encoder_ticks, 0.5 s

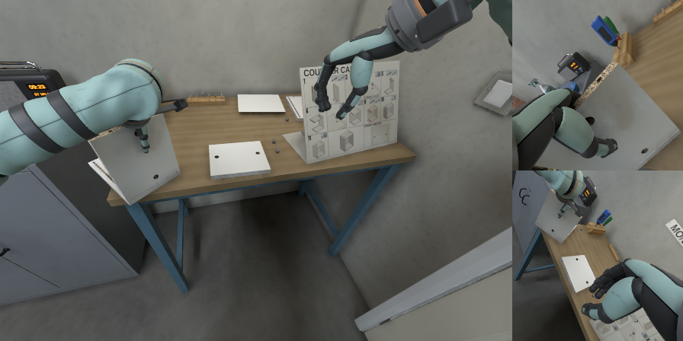R joints 93 84 -33 117 136 -111 72, 438 -218 304, 0 0 -100, 91 42 0, 18, tips 12 24 105, 18 55 105, 4 55 106. L joints 95 42 -60 87 98 -139 144, 626 143 151, 10 8 -99, -78 -62 -13, 36, tips 13 -15 104, 17 -64 105, 3 -63 105. Torso joints 195. Base. Head -14 32. Camera 179 -23 440, 71 -20 -68, -24 -97 4
3111,3001,1672,3377,3594,786,2872,18,12,24,105,18,55,105,4,55,106,3126,2526,1366,3040,3165,471,3686,36,13,-15,104,17,-64,105,3,-63,105,195,0,0,2048,1888,2415

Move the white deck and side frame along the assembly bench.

3111,3001,1672,3376,3594,786,2872,18,13,25,105,18,55,106,4,55,106,3126,2524,1363,3035,3165,471,3689,36,13,-15,104,18,-64,105,3,-63,105,195,0,0,2048,1888,2415
